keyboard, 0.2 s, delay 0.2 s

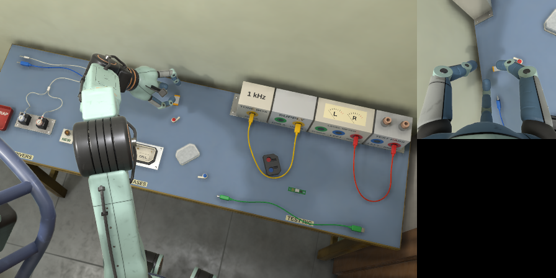R -102 1214 578, 62 76 19, -64 63 -43, 40, tips 0 -28 146, 24 14 147, -24 14 147. Base. Camera 1323, 1 94 33, 100 -1 0

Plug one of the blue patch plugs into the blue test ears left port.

> a44 f7 w15 i3 e6 l1 x1
